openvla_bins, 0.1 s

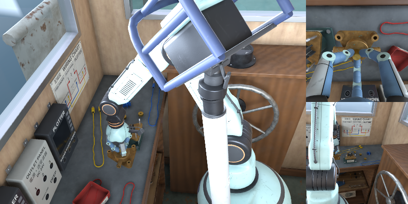R -126 192 1167, 6 76 65, -63 53 -56, 13, tips 0 -15 145, 12 7 144, -13 7 145. Base. Camera 1010, -5 -75 -66

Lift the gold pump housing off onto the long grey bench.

129 135 134 128 128 128 19 128 128 128 128 128 128 128 128 128 128 128 128
